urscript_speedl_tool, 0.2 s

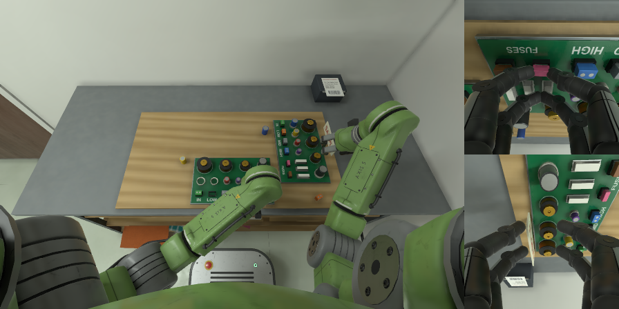R 340 596 370, 0 94 34, -100 0 -1, 37, tips 18 -27 146, 18 26 146, -18 26 147, -18 -26 147. L 74 694 266, 1 94 34, -100 0 2, 13, tips 17 13 145, 18 -16 146, -18 -5 145, -18 4 146. Base. Head 0 60. Camera 740, 0 87 50, 100 0 0

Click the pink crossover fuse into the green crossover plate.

speedl(in_tool([0.000, 0.000, 0.000, 0.00, 0.00, 0.00]), a=5) # right
rq_move(180) # right
set_thumb([0.000, 0.000, 0.000]) # right
set_index([0.000, 0.000, 0.000]) # right
set_middle([0.000, 0.000, 0.000]) # right
set_ring([0.000, 0.000, 0.000]) # right
speedl(in_tool([-0.007, -0.001, -0.017, 0.00, 0.00, 0.00]), a=5) # left
rq_move(255) # left
set_thumb([0.000, 0.000, 0.000]) # left
set_index([0.000, 0.000, 0.000]) # left
set_middle([0.000, 0.000, 0.000]) # left
set_ring([0.000, 0.000, 0.000]) # left
set_base([0.000, 0.000, 0.00])
set_head([0.00, 0.00])
